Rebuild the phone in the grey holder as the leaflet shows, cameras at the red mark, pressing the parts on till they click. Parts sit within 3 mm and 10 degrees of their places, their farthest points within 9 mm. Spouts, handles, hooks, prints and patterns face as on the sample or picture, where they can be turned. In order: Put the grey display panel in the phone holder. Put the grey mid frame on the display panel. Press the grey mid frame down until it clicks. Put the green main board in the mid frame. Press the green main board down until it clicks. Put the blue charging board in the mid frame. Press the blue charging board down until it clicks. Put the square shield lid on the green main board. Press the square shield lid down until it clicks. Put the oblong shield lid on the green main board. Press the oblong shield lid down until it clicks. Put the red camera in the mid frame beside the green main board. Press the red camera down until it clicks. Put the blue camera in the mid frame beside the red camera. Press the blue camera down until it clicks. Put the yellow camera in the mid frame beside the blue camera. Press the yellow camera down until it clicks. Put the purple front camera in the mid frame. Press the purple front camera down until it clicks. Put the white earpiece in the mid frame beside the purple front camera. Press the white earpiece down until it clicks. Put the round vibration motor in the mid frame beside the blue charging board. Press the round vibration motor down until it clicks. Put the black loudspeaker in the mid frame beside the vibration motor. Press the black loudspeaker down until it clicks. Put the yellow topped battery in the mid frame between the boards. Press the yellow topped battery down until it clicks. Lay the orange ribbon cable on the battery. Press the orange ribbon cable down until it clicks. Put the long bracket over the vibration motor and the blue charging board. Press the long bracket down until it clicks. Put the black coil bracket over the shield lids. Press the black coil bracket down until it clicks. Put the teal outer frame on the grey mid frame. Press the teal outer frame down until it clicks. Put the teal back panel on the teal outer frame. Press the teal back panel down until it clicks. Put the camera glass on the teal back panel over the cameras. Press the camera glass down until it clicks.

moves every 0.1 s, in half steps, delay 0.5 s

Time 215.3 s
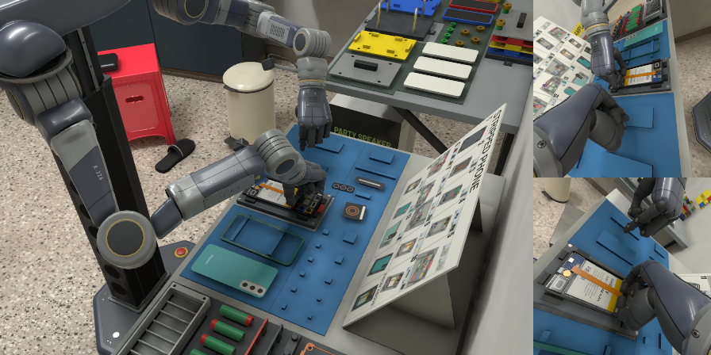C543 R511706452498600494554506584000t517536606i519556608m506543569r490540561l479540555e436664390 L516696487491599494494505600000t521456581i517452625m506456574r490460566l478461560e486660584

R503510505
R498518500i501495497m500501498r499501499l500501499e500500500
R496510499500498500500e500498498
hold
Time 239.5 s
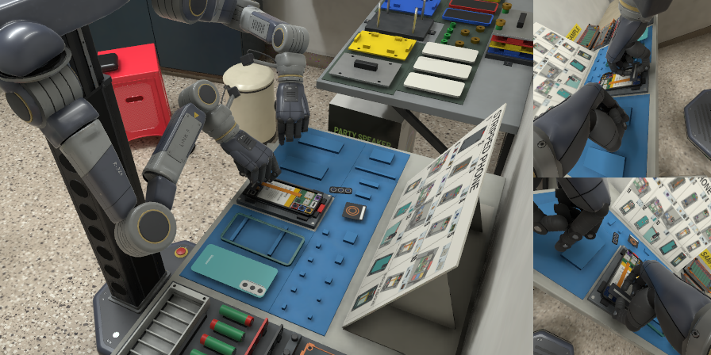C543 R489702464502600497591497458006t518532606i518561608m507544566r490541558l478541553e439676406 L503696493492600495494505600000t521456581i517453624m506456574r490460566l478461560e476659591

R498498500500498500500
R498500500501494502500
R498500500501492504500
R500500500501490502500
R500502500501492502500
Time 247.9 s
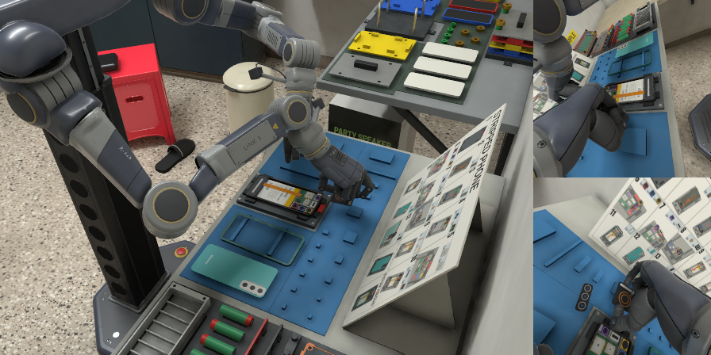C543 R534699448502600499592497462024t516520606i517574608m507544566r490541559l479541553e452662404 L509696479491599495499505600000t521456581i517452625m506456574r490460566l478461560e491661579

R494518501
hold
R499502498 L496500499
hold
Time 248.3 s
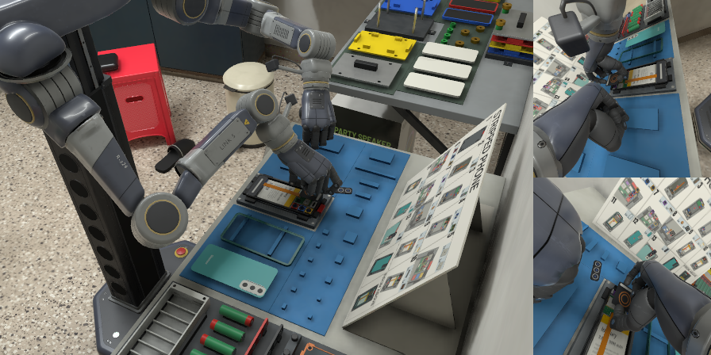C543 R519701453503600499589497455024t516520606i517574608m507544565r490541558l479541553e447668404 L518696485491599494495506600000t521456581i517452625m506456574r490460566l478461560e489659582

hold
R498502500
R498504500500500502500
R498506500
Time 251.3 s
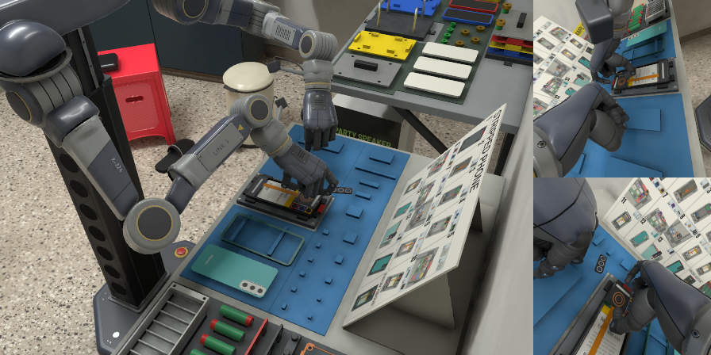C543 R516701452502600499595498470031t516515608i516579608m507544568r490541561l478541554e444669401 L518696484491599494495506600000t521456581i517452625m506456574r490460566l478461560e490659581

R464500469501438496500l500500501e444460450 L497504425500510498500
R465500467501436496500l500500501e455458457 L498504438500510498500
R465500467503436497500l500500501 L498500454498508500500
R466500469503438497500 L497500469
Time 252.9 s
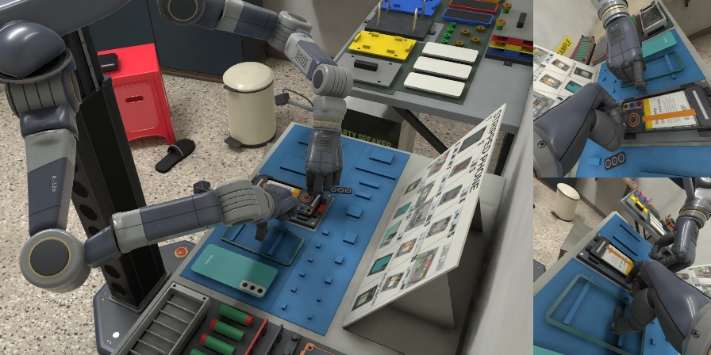C543 R496705434506599510547488587031t516515607i516579608m507544574r490540566l479539559e413659375 L518698451491599496512506599000t521456581i517452625m506456574r490460566l478461560e510657554

L495516505
Rt501511500i501488500 L497518505
Ri500495500 L499520506
Ri500496500 L498524508
Ri500499500 L498530508e498504501
Rt500496499i501496499 L498536510e498504501
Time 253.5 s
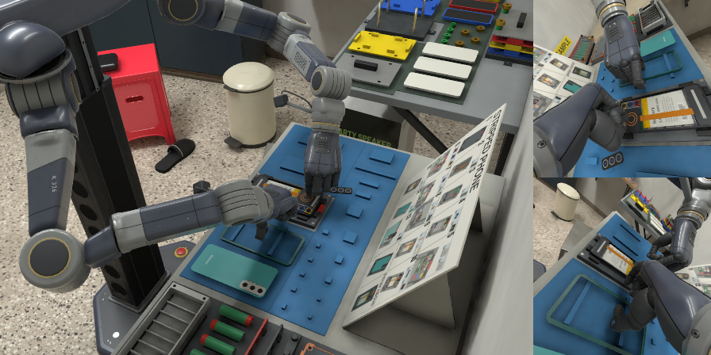C543 R496705434506599510547488587021t517522607i517572608m507544574r490540566l479539559e412659375 L517700452490599496512506599000t521456581i517452625m506456574r490460566l478461560e509658554

R501506502t500499499i500499500 Li500499500e496508499
R503514503t500501499i500498499 L499536512
R503516503500502500500t500505499i500497499m500500498r500500498l500501498
R501514502t500500501i500500501m499500500r500500501l500500501 Li499496501
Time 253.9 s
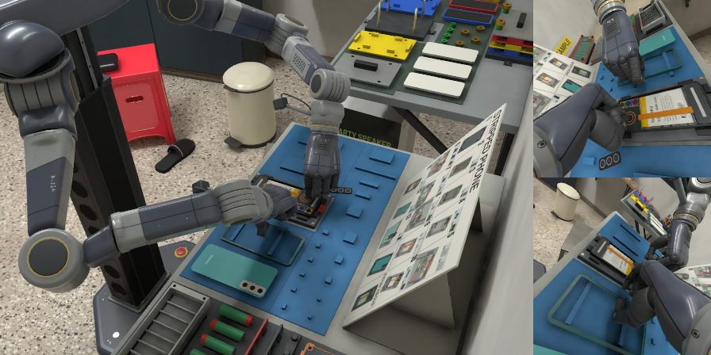C543 R496705434506599510547488587009t517530607i518564608m507544574r490540566l479539559e412659375 L517701452491599494512507599000t521456581i517453624m506456574r490460566l478461560e508660555

Rt500502499i500498499m500500499r500500499l501500500 Li499495502
Rt500500501i500502501m500500502r500500501l500500501
Rm500500501 Li499495502
R502500500 Li500498501
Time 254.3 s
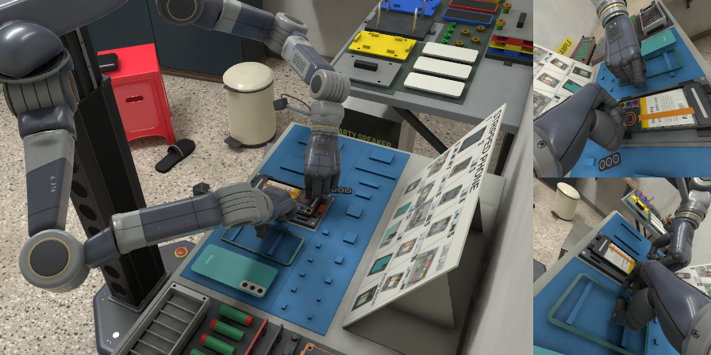C543 R496707434506599510548488587008t517529606i518562607m507544574r490540566l479539559e413660376 L517701452490599493511508599000t521456581i518454624m506456574r490460566l478461560e508659555

R502500500t500504500i500496500 Li500499500
Rt500505500i500495500
Ri500495500 Li500499500
Rt500503500i501495500 L497536512
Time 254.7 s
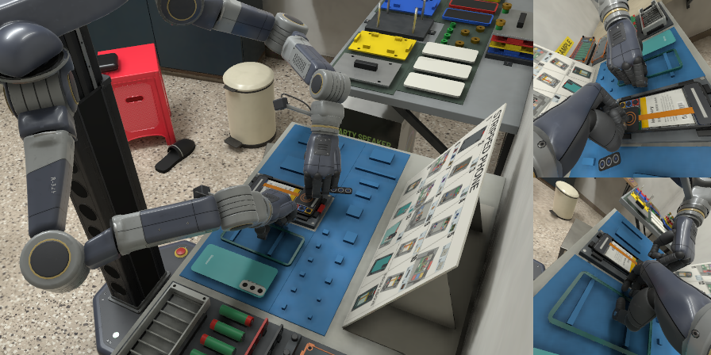C543 R496708434506599510548488587006t517531606i518561607m507543574r490540565l479539559e412661376 L517701452490599493511508599000t521456581i517453624m506456574r490460566l478461560e508659555

Ri501495500
Ri501495500 Li500501500
Rt500502500i500496500
Rt500503500i499500500
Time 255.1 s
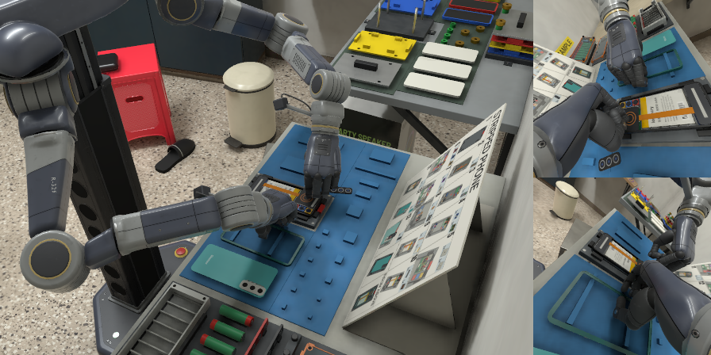C543 R496708434506599510548488587001t517535607i518558608m506543574r490540566l478539559e412661376 L518701452490599493511508599000t521456581i518453624m506456574r490460566l478461560e508659555

Rt500500499i500499499 Li500503499
Rt501502498i501496497m500500499r500500499l501500499 Li500502499
Rt501502497i501495497m500500497r500500497l501500497 Li500501499
Li500501499
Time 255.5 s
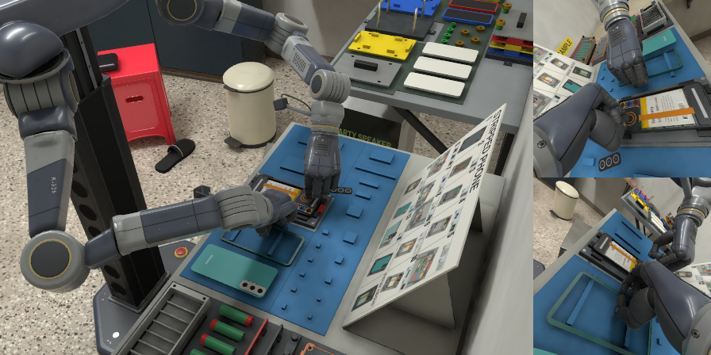C543 R496708434506599510548488587000t517537607i519553608m506543574r490540566l478539559e412661376 L518701452490599493511508599000t521456581i518454624m506456574r490460566l478461560e508659555

Rt500503499m500500497r500500497 Li500499500
Rm500500497r500501497l500501498
Rm500500497
R501496502495500503500m500500497l500501498e510484492 Li500498500
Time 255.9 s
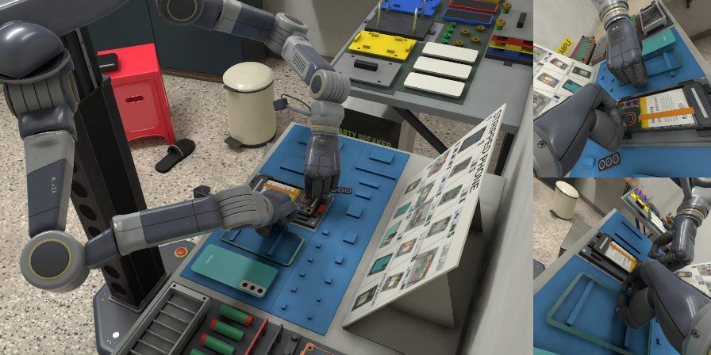C543 R496708434506599510548488587000t518538606i519553608m506543574r490540565l479539559e412661376 L517702452490599493511508599000t521456580i518455623m506456574r490460566l478461560e508659555

R501492504490500506500
R501486504486500507500 Li499497501
R501482506481500510500
R502480511481496510500
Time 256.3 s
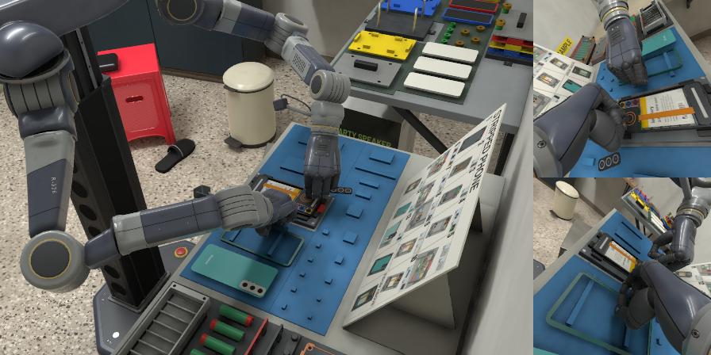C543 R496708434506599510548488587000t518538606i519552608m506544570r490541561l479540556e412661376 L517702452490599493511508599000t521457580i518455623m506456574r490460566l478461560e508659555

R503484515486490509500t500504498i501496498r499501499 Li500499500
R505492515493488504500t500505498i501495498m500501499r499501498l500500499
R503498513498490501500t500506497i501495497m500501498l500501498 Li500499500
R502500509t501507497i501494497m500500497r500501498
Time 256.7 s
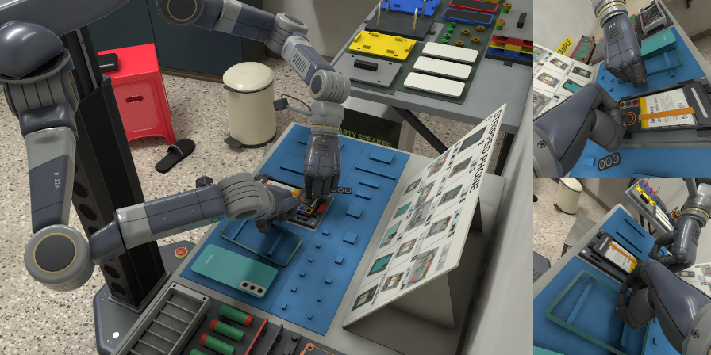C543 R496706434502600502548497587000t518538606i519552607m507544567r490541560l479541554e416657375 L517702452490599493511508599000t521456580i518455624m506456574r490460566l478461560e508659555

hold
Rm500501498r500501498l500500498 Li499498501
hold
Li499497501
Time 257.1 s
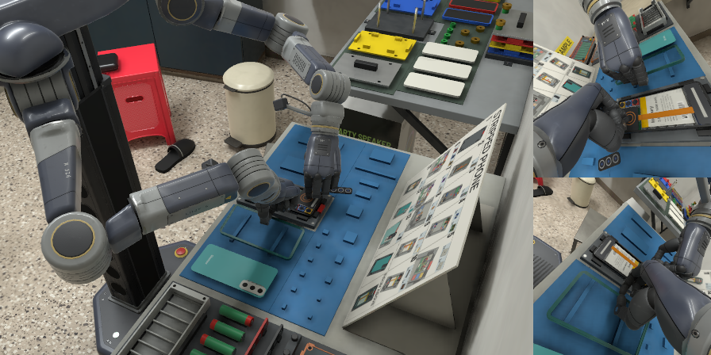C543 R496703436497600493542507590000t518537607i520551607m506544567r490542559l478541554e424650374 L518702452490599493511508599000t521456580i518455624m506456574r490460566l478461560e508659555

Li499495502
hold
R501502502 Li499494502
hold
hold
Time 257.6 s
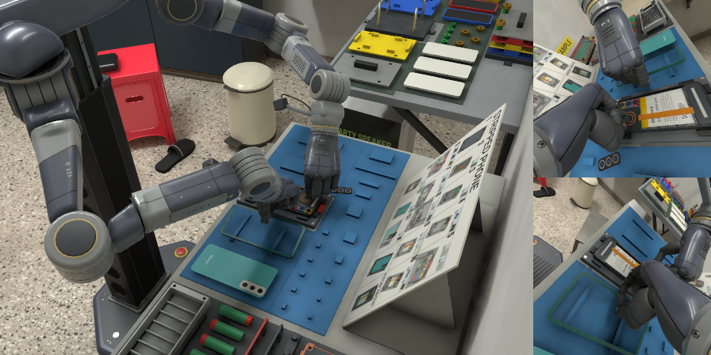C543 R496703437497600493541507591000t518537607i520551608m506545563r490543557l478541551e425650375 L517702452490599493511508599000t521456581i517454624m506456574r490460566l478461560e508659555

hold
R502504500502500499500
R502510500507500497500
R502514500511500496500 Li499494502
R502516500512500494500
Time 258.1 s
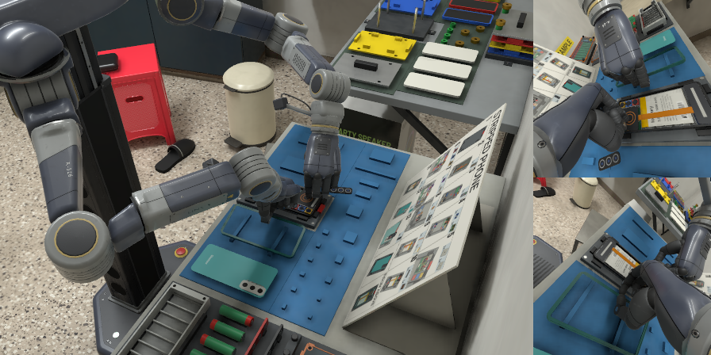C543 R496703437497600493541507591000t518538607i520551608m507545563r490543556l478541551e425651375 L517701452490599493511508599000t521456581i517453624m506456574r490460566l478461560e508659555

R501516502509500496500
R500516500505498497500
Re496502499
hold
hold
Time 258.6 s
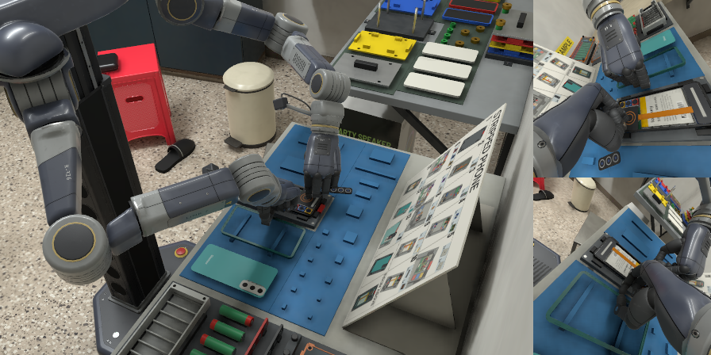C543 R497705438499600498541502591000t518538607i520551608m507545563r490543556l478541551e423653375 L517701452490599493511508599000t521456581i517453624m506456574r490460566l478461560e508659555

hold
Rt500506497i501495496l500500501 L498526508
Rt500500498i500502498m500499504r500499502l501499503 L498516510i498493502
Rt499494501i498509500m500498508r500498507l501498507 L499496512
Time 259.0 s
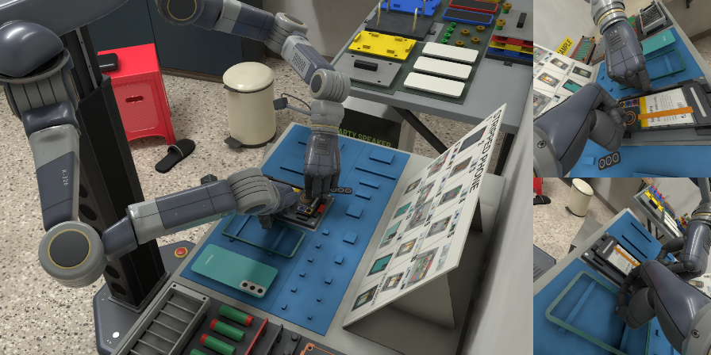C543 R497708438501600502541497591000t518538607i520551608m507545563r490543556l478541551e421657376 L517701452490599493511508599000t521456581i517453624m506456574r490460566l478461560e508659555

R500500502t499492500i497512500m500500508r500498505l501499504 L504478519504500499500
R498488501t499491502i498510501m500500506 L513472542i499500500
R496474501t500495500m500500502r500500502l500500502 L519480568i501505499
R494454499500502500500t500498500m500500502 L522488581i501506498e475494556
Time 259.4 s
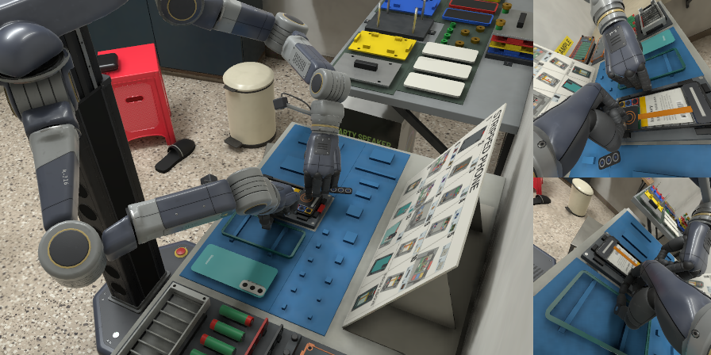C543 R497708438501600502540497591000t518538606i520552608m507545563r490543557l478541551e421656376 L517701452490599494512507599000t521456581i517451625m506456574r490460566l478461560e508659555

R490442491500504502500m500500502r500500502 L525492580e474492551
R480458471498506501500t500501500r500500502l500500502 L523496569e476496540
R472482454498506501500 L518498554i500501500e481498528
R474504461498504501500r500500502 L512498536i500502500
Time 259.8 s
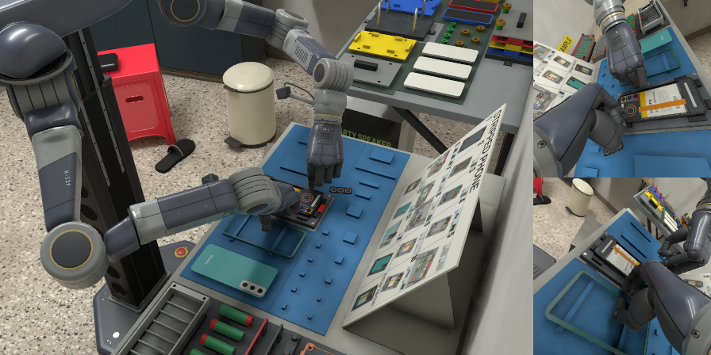C543 R497706437501600502540498591008t517531607i518563608m507544572r490541562l479540556e421656376 L520698459491599496512505599000t521456581i516447626m506456574r490460566l478461560e508657559

R484514480 L507498524i500501500
R493512494500502502500 L503500513i500499500
Li500499500
hold
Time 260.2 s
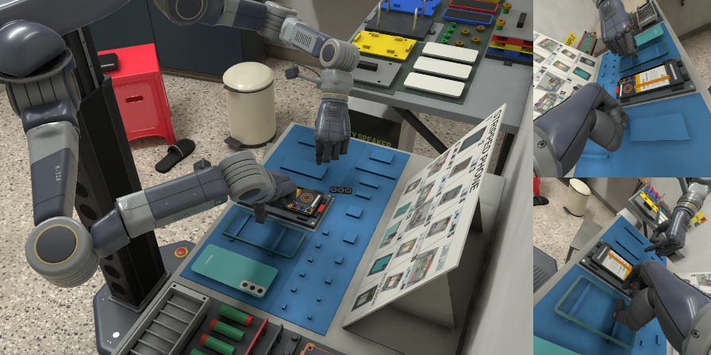C543 R494697433501600501544499590009t517530606i518564608m507544574r490541565l478539559e419651373 L525696475491599495512506599000t521456581i517452624m506456574r490460566l478461560e502657570

hold
hold
Li500498501
R496500499
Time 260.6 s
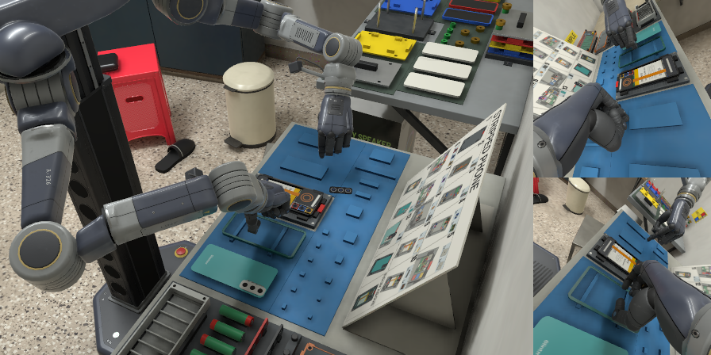C543 R491699429499600501545500589008t518531606i518564608m507544574r490541566l478540560e413652372 L527696480491599496512505599000t521456580i517453624m506456574r490460566l478461560e499657573

hold
hold
hold
Rt500499501i500501502
Rt500493509i499509511m499501509r500498505l501499501
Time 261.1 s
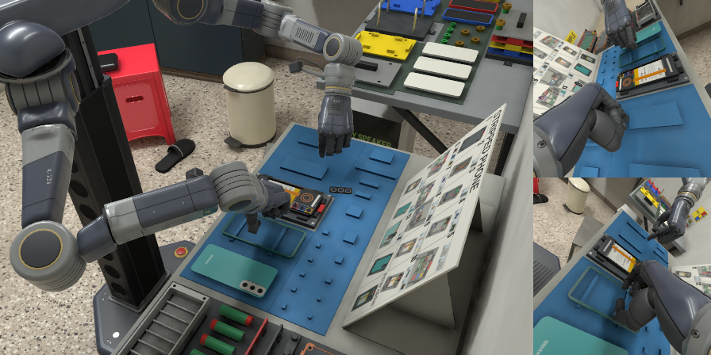C543 R492699429499600500545500589008t518531606i518564608m507544574r490541566l478540560e413652372 L527696480491599496512505599000t521456580i518454624m506456574r490460566l478461560e499657573

Rt501478517i500525517m498509531r499499523l502495513
Rt501465516i501534514m498537548r497525549l499510539
Rt499466507i504527505m498559539r497556550l494543547
Rt497479500m499546519r499558531l491566528
Rt497490498i503506498m500527502r500540507l494552505
Rm500511499r500521498l499525494
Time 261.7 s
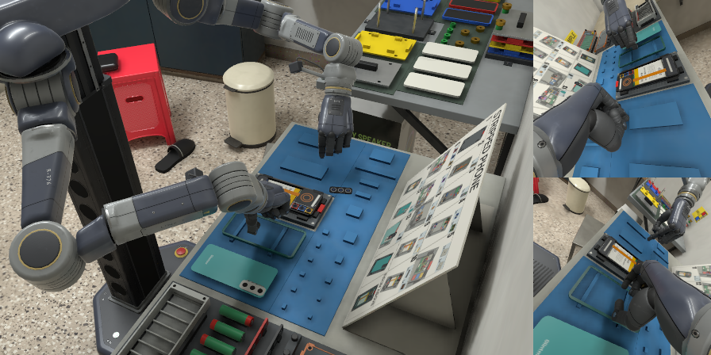C543 R491699429499600500545500589015t518527612i517570616m506544580r490539569l479539561e413652372 L527696480491599496512505599000t521456581i518452624m506456574r490460566l478461560e499657573

Rl500510495
Rm500504500
hold
hold
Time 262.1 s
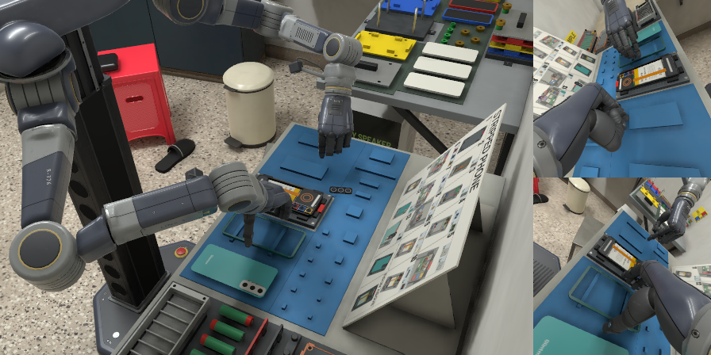C543 R491699429499600500545500589093t516490624i520599626m504598626r487592624l472588609e413652372 L527696480491599496512505599000t521456581i518452624m506456574r490460566l478461560e499657573

hold
R498506501t500506502i500501500m500498500r500498500l500499501
R498514501i500499500m500495500r500495500l500497502
R498520501m500495500
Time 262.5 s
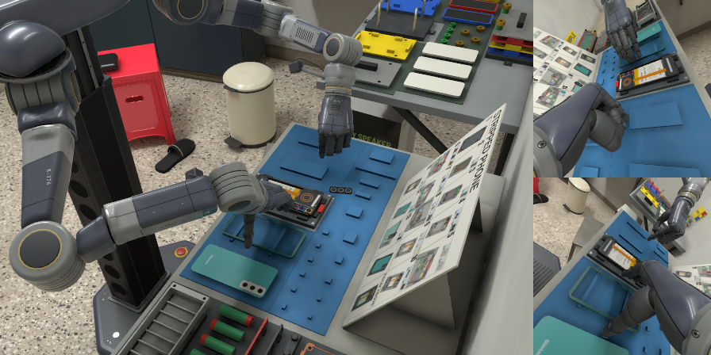C543 R491699429499600500545500589096t515487623i521602626m504606625r487607622l472605602e413652372 L527696480491599496512505599000t521456581i518452624m506456574r490460566l478461560e499657573

R500524502t500504501i500501500m500499500r500497500l501497502
R500522500t500509502i500498501m500499501e500506502
R498518500499500498500t500501500i500499500m500499500
Rt500504501i500495501m500497500
Rt500508501i500494501m500496500
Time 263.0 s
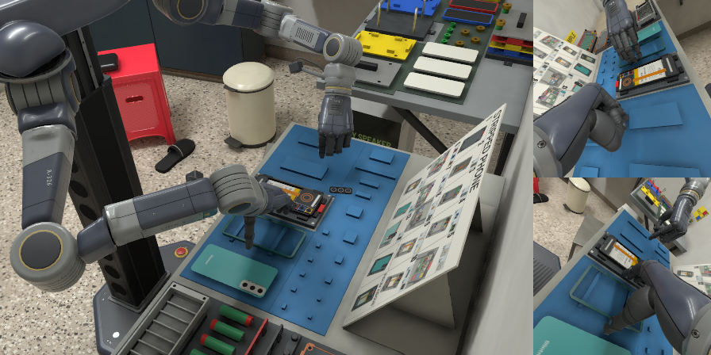C543 R491701429499600500545500589095t515492624i521601626m504603625r487603622l472603603e413653372 L527696480491599496512505599000t521456581i518452624m506456574r490460566l478461560e499657573

Rt500511501i500496500m500496500
Rt500509501r500494500l500496502
Ri500498500
Rt500507501i500497499m500498500r500494500l500496502
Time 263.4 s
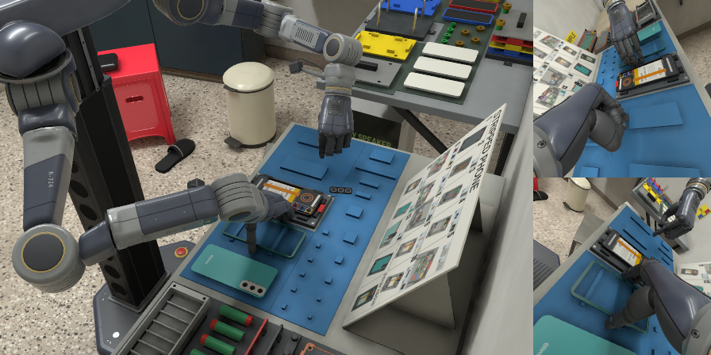C543 R491706429500600500545500589087t515497626i521598626m504601626r487601622l472600604e412654373 L527696480491599496512505599000t521456581i518452624m506456574r490460566l478461560e499657573

Rm500499500
hold
R498498501t501507500i500495500m500499500r500498500l500499501
R498490501m500498500
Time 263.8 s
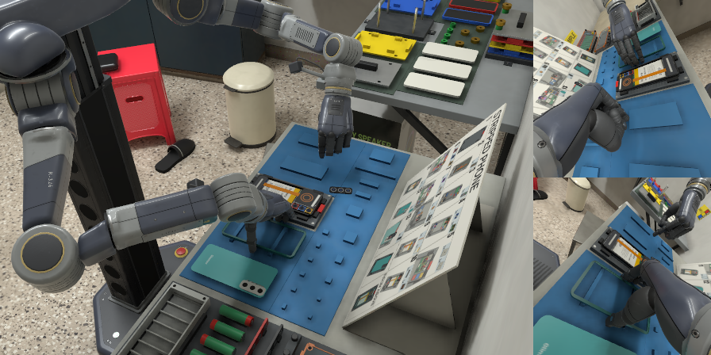C543 R491705429500600500545500589079t515501626i521593628m504597625r487598622l472598605e412654373 L527696480491599496512505599000t521456581i518452624m506456574r490460566l478461560e499657573

R500478502i500494501
R502462509t500507500i500493500m500498500l500499501
R508452520m500498500
R518464547t500508500m500498500r500498500l500498501e547480503
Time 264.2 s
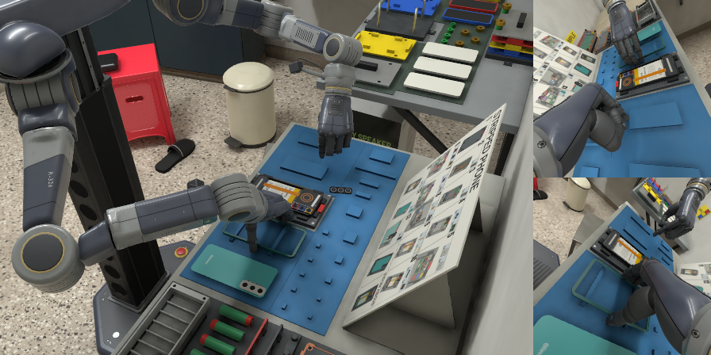C543 R491705429500600500545500589076t515503627i521594626m504596625r487595622l472595607e412654373 L527696480491599496512505599000t521456581i518452624m506456574r490460566l478461560e499657573

R530484575t500510500i500493501m500498500e569486514
R535496588m500497500e578492524
R535500586l500499500e575496530
R528510572i499492500
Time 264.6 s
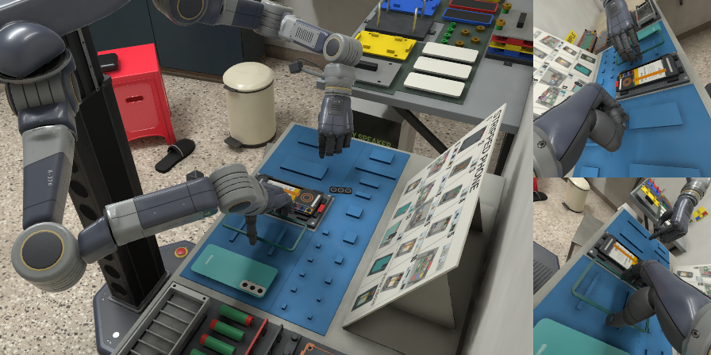C543 R492700430500600500545500589075t516503626i521592626m504594625r487594622l472594607e413653372 L527696480491599496512505599000t521456581i518452624m506456574r490460566l478461560e499657573

R519518552
R508524527t500511500
R501522506 L496498499
R498514501
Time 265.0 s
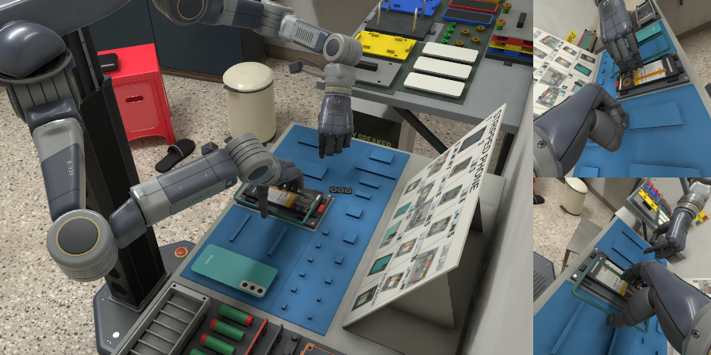C543 R499696446500600499545501589074t516504626i521592626m504594625r487594622l472592608e426649374 L527696480491599496512505599000t521456581i518452624m506456574r490460566l478461560e499657573

hold
hold
Rt500512500i500492501m500497500l500499501
hold
